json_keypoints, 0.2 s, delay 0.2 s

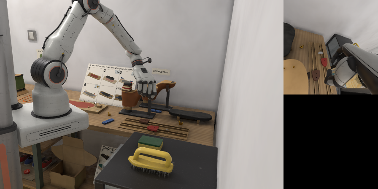R 587 -65 167, -2 2 -100, -17 -99 -1, 16, tips 24 40 154, 24 94 156, 9 62 106, -14 58 94, -30 55 84. Base. Camera -328 -963 577, 67 69 -29, 72 -69 5
{"arm": {"points": [589.2, -66.6, 286.6, 590.1, -46.7, 166.8, 584.0, -82.7, 166.4], "thumb": [24.2, 39.9, 154.4], "index": [24.2, 93.5, 156.2], "middle": [9.1, 61.8, 105.7], "ring": [-14.1, 57.5, 93.9], "little": [-30.1, 55.1, 84.3]}, "base": [0.0, 0.0, 0.000]}

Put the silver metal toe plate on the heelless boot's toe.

{"arm": {"points": [604.8, -116.4, 255.4, 594.6, -98.4, 135.9, 598.1, -132.7, 135.5], "thumb": [24.1, 41.8, 153.8], "index": [24.7, 88.9, 155.2], "middle": [8.5, 61.8, 104.1], "ring": [-14.1, 56.9, 92.4], "little": [-30.2, 56.0, 82.9]}}
